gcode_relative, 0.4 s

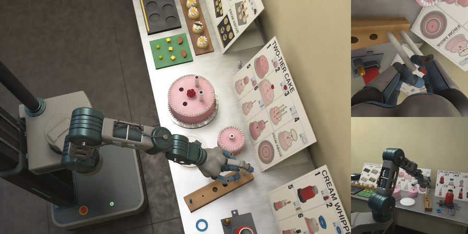R 661 -315 968, 70 -28 -65, 61 -24 76, 14, tips 0 28 121, 16 0 161, 0 62 157, -16 0 161. Base. Camera 471 -631 2286, 2 40 -92, 97 -21 -7

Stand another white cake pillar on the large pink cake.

G91 G1 X-5.1 Y19.0 Z60.9 A-1.1 B0.2 C2.4 S14.2
